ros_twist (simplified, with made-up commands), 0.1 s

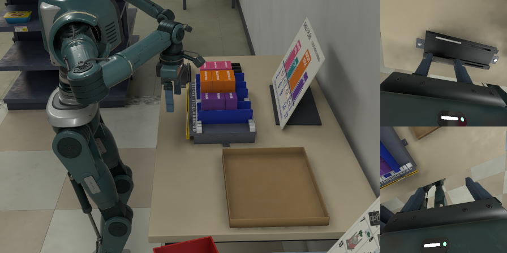R 316 -327 1101, 0 0 -100, -26 -97 0, 102. L 371 415 897, 21 -2 -98, -9 -100 0, 54. Base. Camera 261 -1657 1797, 6 86 -51, 100 -9 -3

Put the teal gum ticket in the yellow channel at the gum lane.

right_twist: {linear: {x: 0.000, y: 0.000, z: 0.000}, angular: {x: 0.00, y: 0.00, z: 0.00}}
right_gripper: {position: 0.102}
left_twist: {linear: {x: -0.003, y: -0.002, z: 0.204}, angular: {x: 0.00, y: 0.00, z: 0.00}}
left_gripper: {position: 0.051}
cmd_vel: {linear: {x: 0.000, y: 0.000}, angular: {z: 0.00}}
